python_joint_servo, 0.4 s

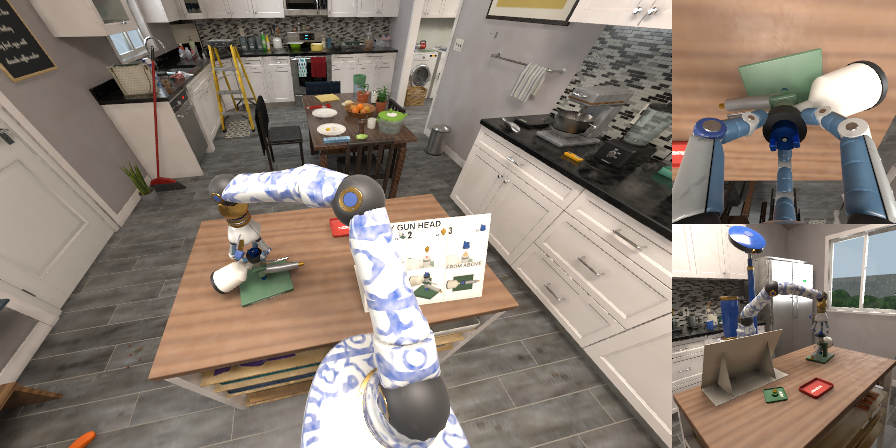R joints -2 49 59 80 -43 75 4, 492 316 176, 1 0 -100, 50 87 0, 43, tips 0 -29 145, 27 15 146, -24 15 146. Torso joints 578. Base. Head -10 45. Camera 21 137 745, 70 -12 -71, -17 -98 0
arm.servo_j([-0.042, 0.855, 1.034, 1.388, -0.745, 1.308, 0.063])
arm.gripper.move(0.043)
arm.move_thumb(0.000, -0.029, 0.145)
arm.move_index(0.027, 0.015, 0.146)
arm.move_middle(-0.024, 0.015, 0.146)
torso.move(0.578)
base.move(0.000, 0.000, 0.000)
head.move(-0.174, 0.787)

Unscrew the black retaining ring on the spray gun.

arm.servo_j([0.019, 0.957, 1.216, 1.382, -0.896, 1.401, -0.783])
arm.gripper.move(0.028)
arm.move_thumb(0.000, -0.005, 0.134)
arm.move_index(-0.005, -0.006, 0.127)
arm.move_middle(0.009, -0.002, 0.127)
